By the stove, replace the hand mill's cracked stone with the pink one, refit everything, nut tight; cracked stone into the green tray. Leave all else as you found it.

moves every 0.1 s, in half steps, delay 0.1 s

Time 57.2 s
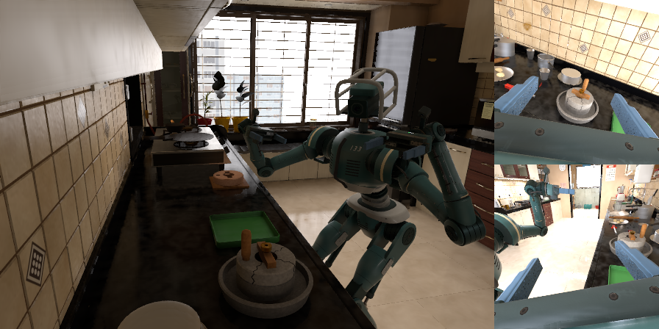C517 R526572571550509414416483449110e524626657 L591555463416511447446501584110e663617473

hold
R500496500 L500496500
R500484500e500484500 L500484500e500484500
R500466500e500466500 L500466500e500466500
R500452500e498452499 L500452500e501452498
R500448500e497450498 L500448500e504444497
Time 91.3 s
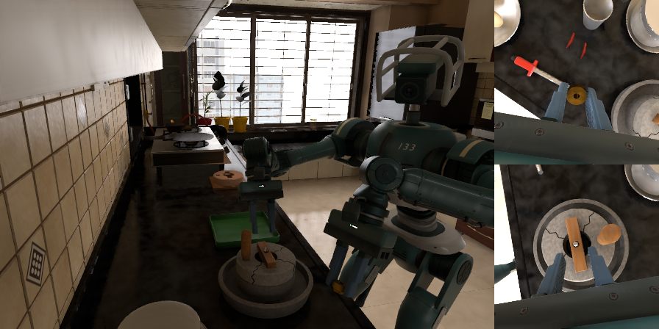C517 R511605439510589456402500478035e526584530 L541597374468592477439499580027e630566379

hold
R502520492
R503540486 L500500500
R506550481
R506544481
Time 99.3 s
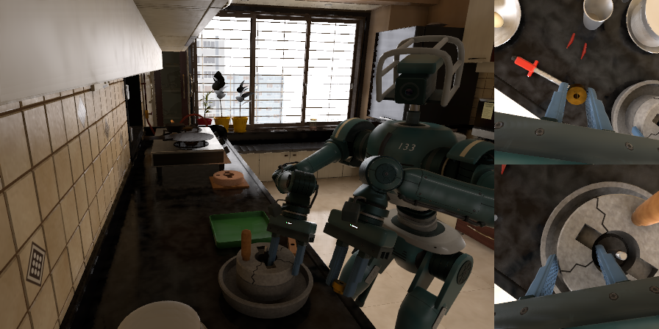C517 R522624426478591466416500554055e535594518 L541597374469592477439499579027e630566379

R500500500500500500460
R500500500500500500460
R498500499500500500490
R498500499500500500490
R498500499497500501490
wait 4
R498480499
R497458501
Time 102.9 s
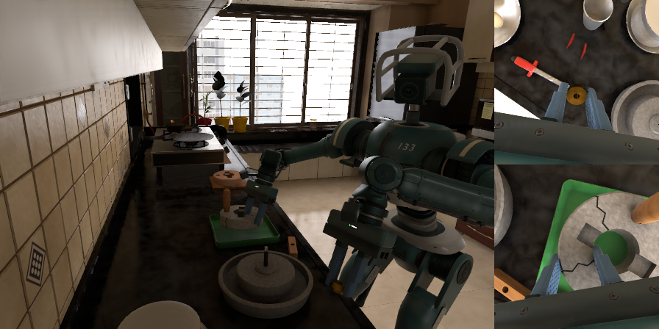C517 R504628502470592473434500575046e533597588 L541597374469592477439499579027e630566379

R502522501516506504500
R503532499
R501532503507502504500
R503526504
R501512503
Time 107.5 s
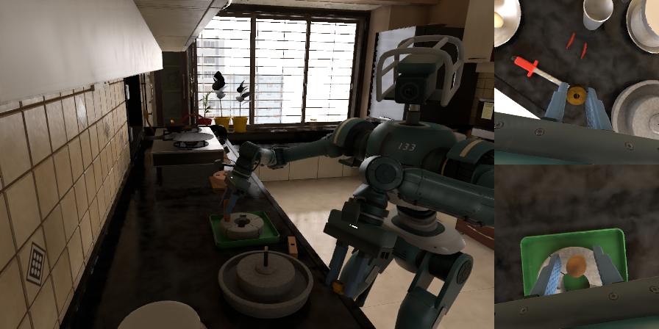C517 R481623512461591486466500594048e531594586 L541597374469592477439499579027e630566379

hold
R500500500500500500460
R500500500500500500460
R500500500500500500460
R500500500500500500466
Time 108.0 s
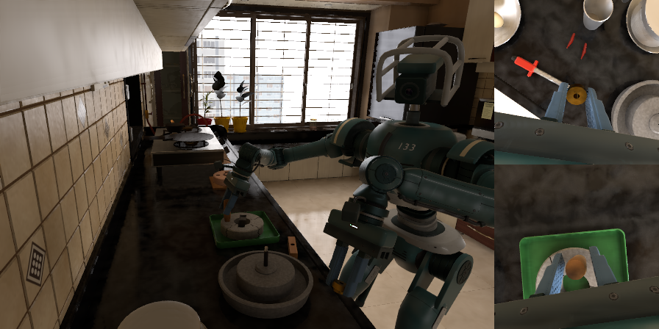C517 R481623512461591486466500594034e531595586 L541597374469592477439499579027e630566379

hold
hold
hold
hold
R500478500
R500456500
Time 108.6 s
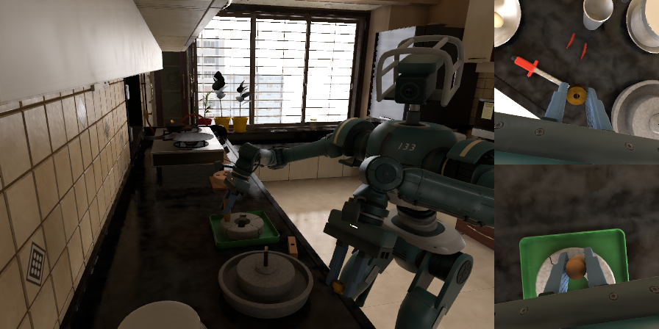C517 R481623512461591486466500594023e531595586 L541597374469592477439499579027e630566379

R502440501
R500440509500504500500
R497448537500510500500
R496458569500516500500
R495470596500522500500
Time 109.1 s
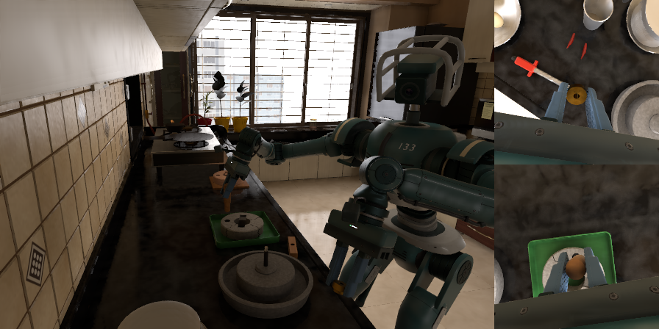C517 R480608519460591488472500596023e530589588 L541597374469592477439499579027e630566379

R492478608500524500500
R492488612500524500500
R492492612500524500500
R494494613501524498500
R494496613503524499500
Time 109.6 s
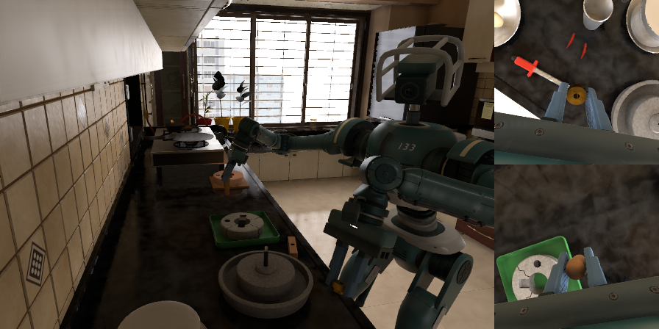C517 R478604548458591497493500600023e542581607 L541597374469592477439499579027e630566379

R492500612502524501500
R491500614500524500500
R493502615500524500500
R494504613500524500500
R494506613500524500500
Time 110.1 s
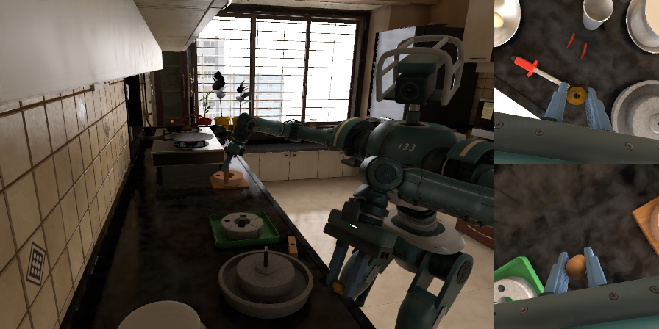C517 R476605575459591506513500599023e553572619 L541597374469592477439499579027e630566379

R494506613500524500500
R494508613500524500500
R493510611500524500500
R494514613502524501500
R494516613502524501500
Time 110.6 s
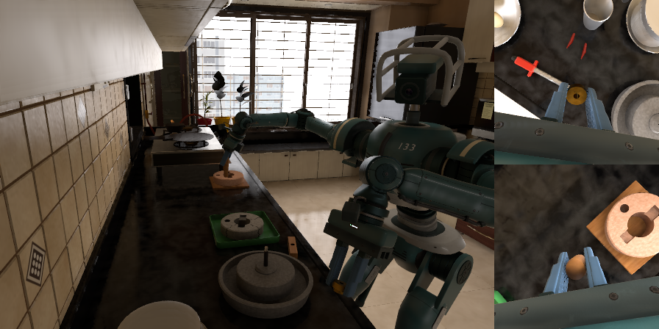C517 R474607605461591514534500594023e565560625 L541597374469592477439499579027e630566379

R493518611500524500500
R494520604500522500500e499506502
R496520585500518500500
R497514558502514501500
R499508530
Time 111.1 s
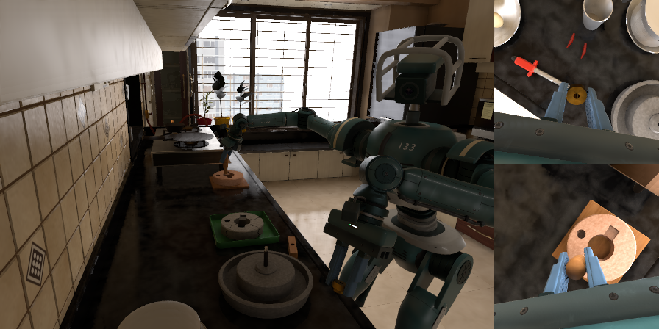C517 R472612631464591521551500586023e567558626 L541597374469592477439499579027e630566379

hold
hold
hold
R478502511
R458504522
R451508525498500499500
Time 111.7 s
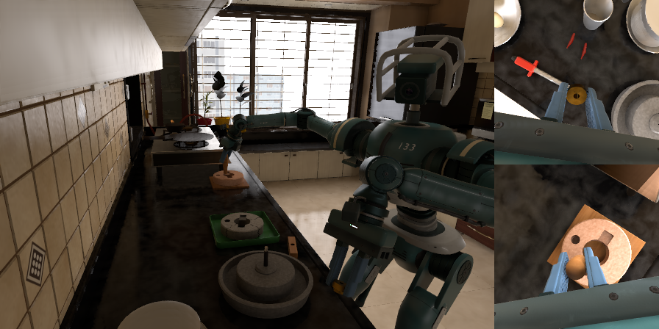C517 R471612634464590523553499585023e566560625 L541597374469592477439499579027e630566379

R458506522
R476502514
hold
hold
hold
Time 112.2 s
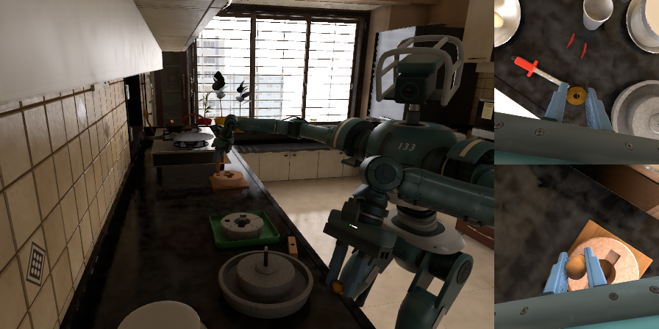C517 R462614638464591522553500585023e557569621 L541597374469592477439499579027e630566379

hold
R498504499
R500510500
R500512500
R500512500
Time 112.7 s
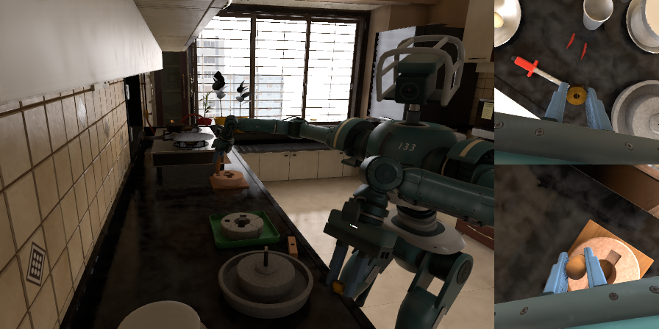C517 R462615638464591522553500585023e557569621 L541597374469592477439499579027e630566379

R500512500
R500512500
R500512500
R500512500
R500512500
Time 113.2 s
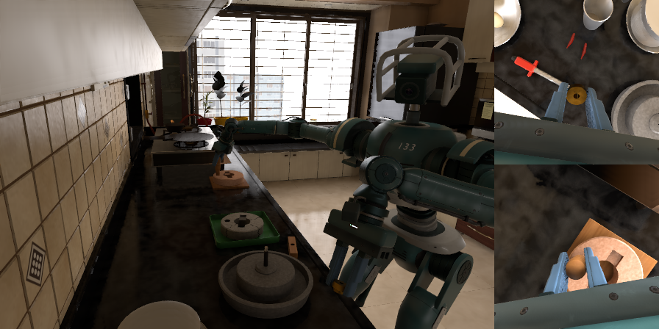C517 R462618638464591522553500585023e557569621 L541597374469592477439499579027e630566379

R500510500
R500512500
R500512500
R500512500
R500510500
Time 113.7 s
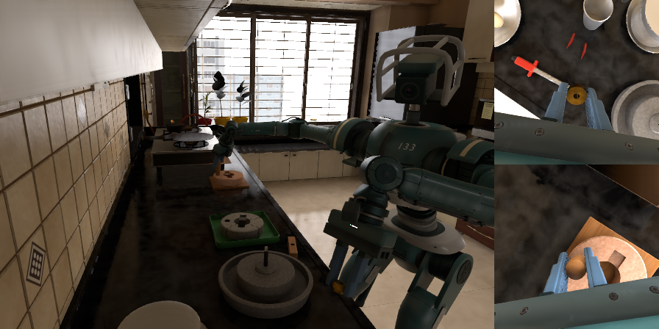C517 R462621638464591522553500585023e557569621 L541597374469592477439499579027e630566379

R500510500
hold
R500508500499500497500
hold
hold
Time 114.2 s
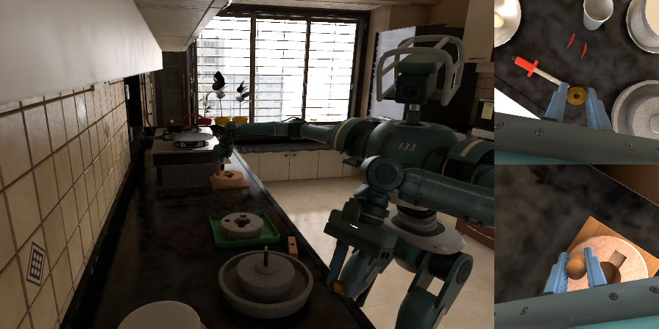C517 R462622638465591522553500585023e557569621 L541597374469592477439499579027e630566379

hold
R500502500500500500500
hold
hold
hold
R500500500
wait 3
R500500500500500500519
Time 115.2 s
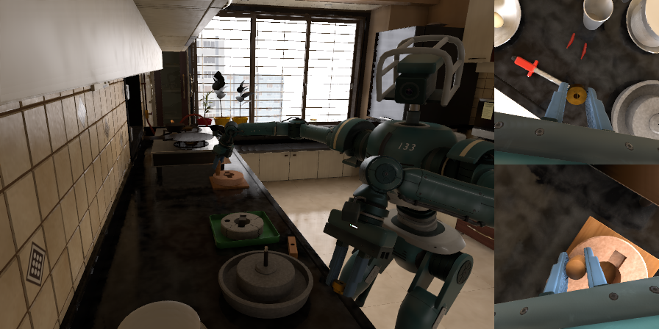C517 R462622638464591523553500585023e557569621 L541597374469592477439499579027e630566379

hold
hold
hold
R500498500
R507486495
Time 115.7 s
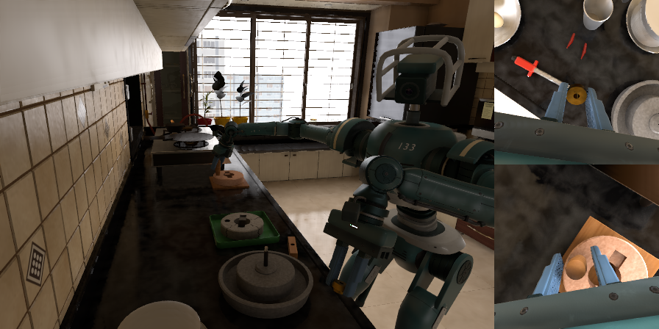C517 R462622638464591523553500585042e557569621 L541597374469592477439499579027e630566379

R515470490
R520456488
R521446487498500499513
R527438485
R533438486
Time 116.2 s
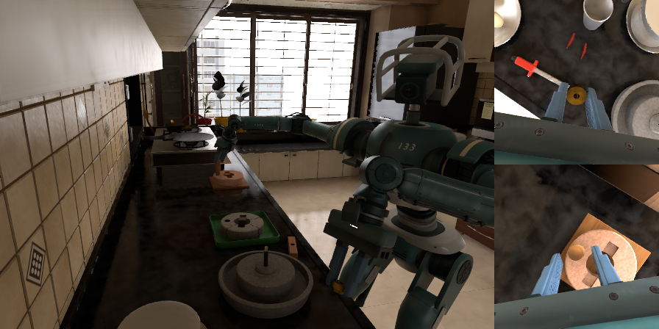C517 R467612635465591522553500585049e561564623 L541597374469592477439499579027e630566379

R539458499
R541488514
R542528531499502497500
R543558542
R542574549
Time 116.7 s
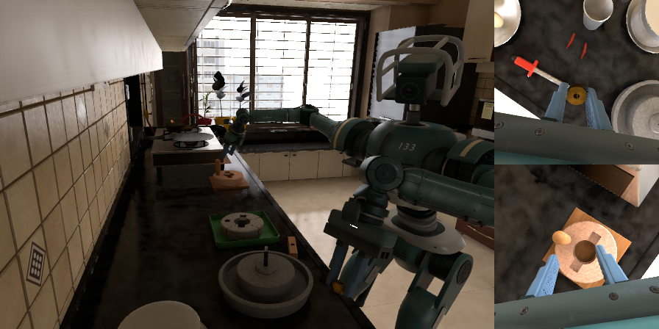C517 R478610640466591522554500584055e572553627 L541597374469592477439499579027e630566379

R539574549
R533558539498502499500
R526536528
R515518515
hold
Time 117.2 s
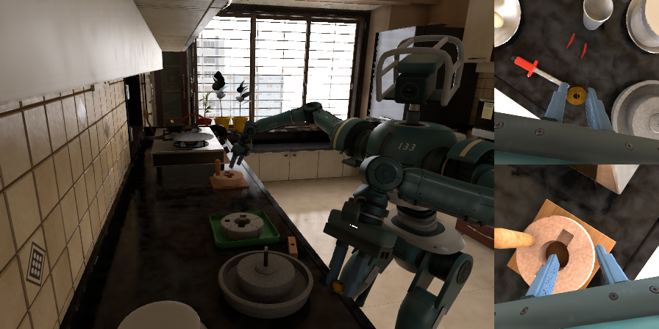C517 R486623649466591522555500584055e576551627 L541597374469592477439499579027e630566379

hold
hold
R492516507
R484532512
R486544508
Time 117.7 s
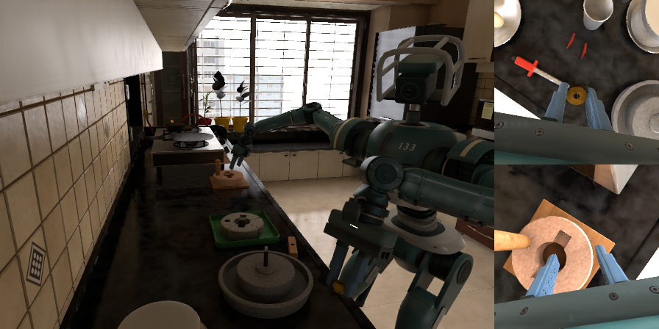C517 R485625650466591522555500584055e575552627 L541597374469592477439499579027e630566379

R496546503
R502540501
R500530500
R500518500
R500506500
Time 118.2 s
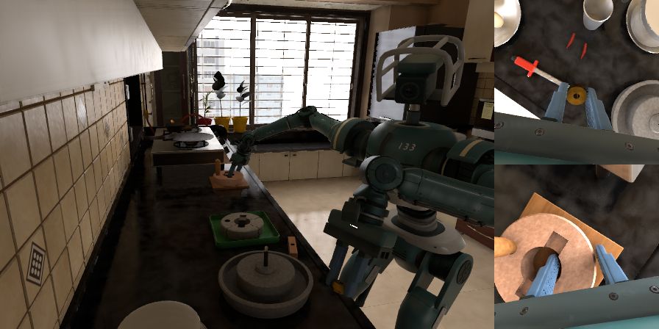C517 R484635651466592522554500584055e571556627 L541597374469592477439499579027e630566379

hold
R500500500500502500460
R500500500500502500460
R500500500500500500460
R498500499500500500490
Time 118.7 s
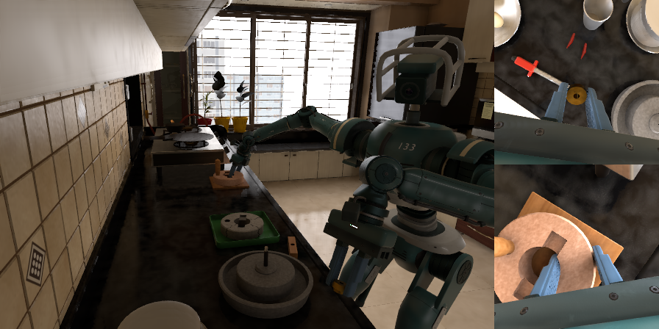C517 R484635651467592522555500583047e571556627 L541597374469592477439499579027e630566379

R498500499500500500490
R498500499500500500490
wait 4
R499478497
R500454491500498500500e516490504
R503430465501496503500e531478506
R509410434496496507500
R514420409496496507500
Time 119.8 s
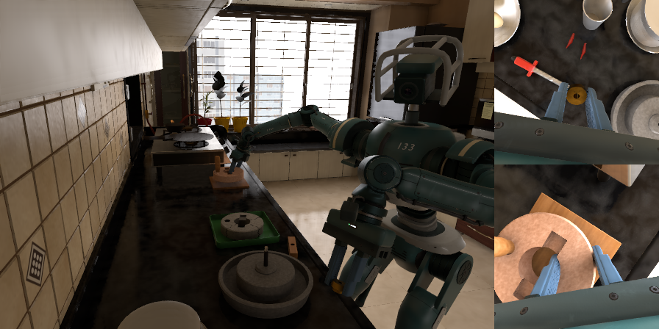C517 R484628646468592523554497584047e573554627 L541597374469592477439499579027e630566379

R516434399497496505500
R517450392496494503500
R517454388496494503500
R517456388495494504500
R515462387495494504500e496506500
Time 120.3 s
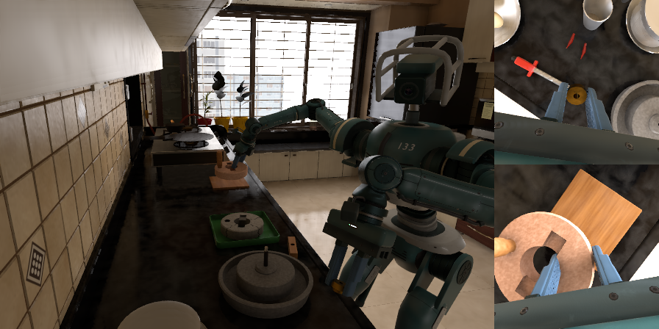C517 R489614617466591522549498587046e578547627 L541597374469592477439499579027e630566379

R515464387496494503500
R516466385495494504500
R517468384495494504500
R517470384495494504500
R516472385496494503500
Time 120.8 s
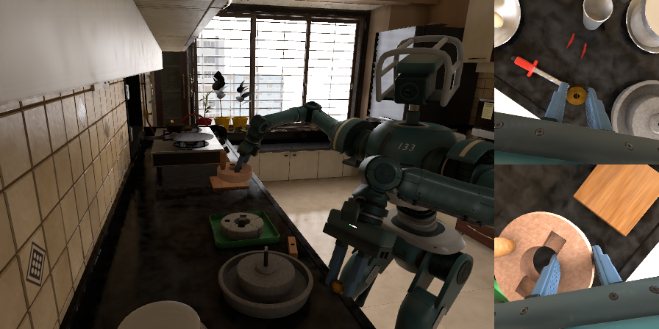C517 R494607588464591520545498589046e570553626 L541597374469592477439499579027e630566379

R516474385496494503500
R514474384495494504500
R514476384494494503500e408608444
R515476383494494503500e407592425
R517478384e414556417
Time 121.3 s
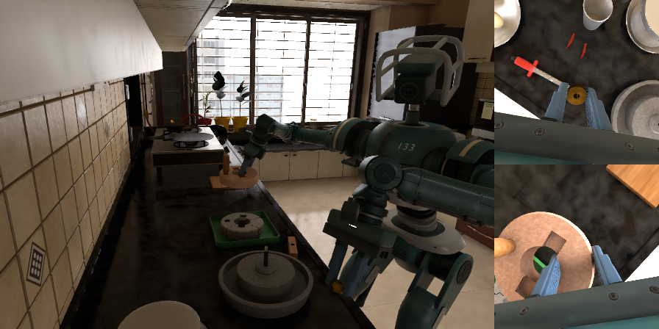C517 R497603561464592518541498591046e552574617 L541597374469592477439499579027e630566379

R517480384495494504500e426510424
R517480388495494504500e436470430
R518480386494494503500e442456428
R519480384495494502500e445460419
R518482382495492502500e450464413
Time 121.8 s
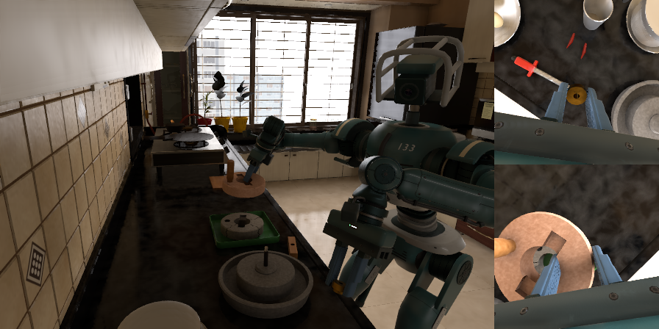C517 R502600529463591516537498593046e529575591 L541597374469592477439499579027e630566379

R517484384e458462408
R519486384494494503500e468456411 Le500500500
R520486383494494503500e476448413
R520488383494492503500e485440409
R520490383495492502500e494432409
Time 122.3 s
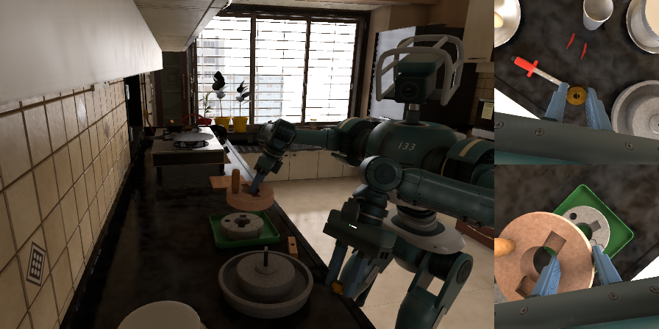C517 R507599499462591514532499595046e521563565 L541597374469592477439499579027e630566379

R519490384495494502500e504430403
R519492384495494504500e510444405
R517496384494494503500e515470400
R517500384494494503500e518492398
R518504386495494502500e523504403
